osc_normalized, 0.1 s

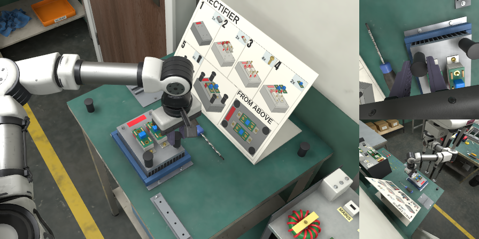R 627 216 109, -1 0 -100, -98 -21 0, 25. Base. Camera 429 -288 906, 23 55 -80, 93 -38 0

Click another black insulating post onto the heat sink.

[0.002, -0.008, -0.008, 0.013, -0.005, 0.000, 0.69, 0.000, 0.000, 0.000]
